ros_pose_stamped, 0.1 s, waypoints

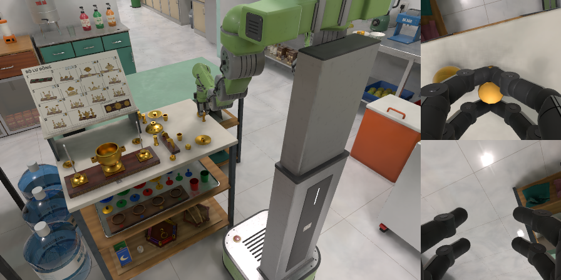R 390 -465 233, 22 -10 -97, 42 91 0, 45, tips 18 -31 147, 18 31 147, -18 30 147, -18 -31 147. L 594 57 54, 0 0 -100, -96 27 0, 0, tips 19 4 146, 18 -6 146, -18 -5 146, -18 5 146. Base. Camera -589 724 901, 68 -41 -61, -53 -85 -3
right_pose: {position: {x: 0.3904, y: -0.4655, z: 0.2327}, orientation: {x: 0.213, y: 0.969, z: -0.026, w: 0.120}}
right_gripper: {position: 0.0454}
right_thumb: {thumb_x: 0.0184, thumb_y: -0.0308, thumb_z: 0.1465}
right_index: {index_x: 0.0184, index_y: 0.0306, index_z: 0.1465}
right_middle: {middle_x: -0.0184, middle_y: 0.0305, middle_z: 0.1466}
right_ring: {ring_x: -0.0184, ring_y: -0.0312, ring_z: 0.1466}
left_pose: {position: {x: 0.5937, y: 0.0565, z: 0.0538}, orientation: {x: -0.603, y: 0.798, z: 0.001, w: 0.000}}
left_gripper: {position: 0.0000}
left_thumb: {thumb_x: 0.0191, thumb_y: 0.0036, thumb_z: 0.1456}
left_index: {index_x: 0.0184, index_y: -0.0060, index_z: 0.1463}
left_middle: {middle_x: -0.0184, middle_y: -0.0048, middle_z: 0.1462}
left_ring: {ring_x: -0.0184, ring_y: 0.0050, ring_z: 0.1460}
base: {forward: 0.0000, left: 0.0000, turn_left: 0.000}

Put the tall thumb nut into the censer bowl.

right_pose: {position: {x: 0.3902, y: -0.4645, z: 0.2332}, orientation: {x: 0.213, y: 0.969, z: -0.024, w: 0.120}}
right_gripper: {position: 0.0458}
right_thumb: {thumb_x: 0.0184, thumb_y: -0.0310, thumb_z: 0.1466}
right_index: {index_x: 0.0184, index_y: 0.0309, index_z: 0.1466}
right_middle: {middle_x: -0.0184, middle_y: 0.0308, middle_z: 0.1466}
right_ring: {ring_x: -0.0184, ring_y: -0.0315, ring_z: 0.1466}
left_pose: {position: {x: 0.5937, y: 0.0565, z: 0.0738}, orientation: {x: -0.603, y: 0.798, z: -0.001, w: 0.002}}
left_thumb: {thumb_x: 0.0182, thumb_y: -0.0181, thumb_z: 0.1327}
left_index: {index_x: 0.0184, index_y: 0.0261, index_z: 0.1252}
left_middle: {middle_x: -0.0184, middle_y: 0.0282, middle_z: 0.1250}
left_ring: {ring_x: -0.0184, ring_y: -0.0270, ring_z: 0.1250}
base: {forward: 0.0000, left: 0.0001, turn_left: 0.000}
